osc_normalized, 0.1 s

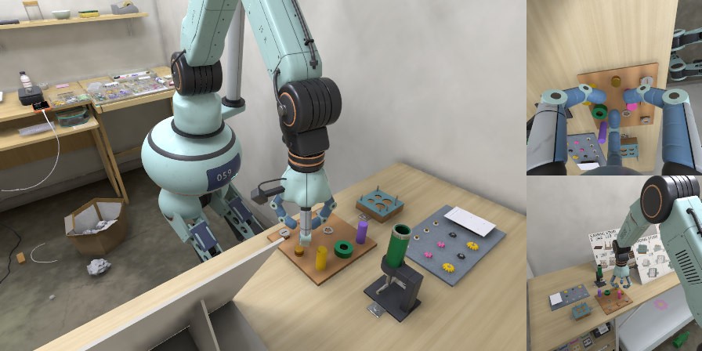R 448 -183 69, 0 -1 -100, -59 81 -1, 27, tips 0 -21 133, 19 11 132, -19 11 132. Base. Camera 683 -564 478, -55 64 -53, 77 64 -4

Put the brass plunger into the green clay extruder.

[-0.001, -0.005, -0.058, 0.000, 0.000, 0.000, 0.62, 0.000, 0.000, 0.000, 0.000, 0.000, 0.000, 0.000, 0.000, 0.000, 0.000, 0.000, 0.000]
